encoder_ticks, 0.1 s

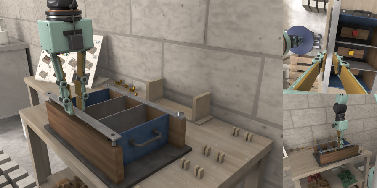R joints 0 21 138 0 21 -84, 518 -1 164, 0 0 -100, 99 -10 0, 23. Torso joints 159. Base. Camera 164 -610 448, 68 65 -35, 69 -73 -2
2049,2291,3615,2048,2288,1089,23,159,0,0,2048

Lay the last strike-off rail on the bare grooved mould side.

2049,2293,3615,2048,2284,1089,14,159,0,0,2048
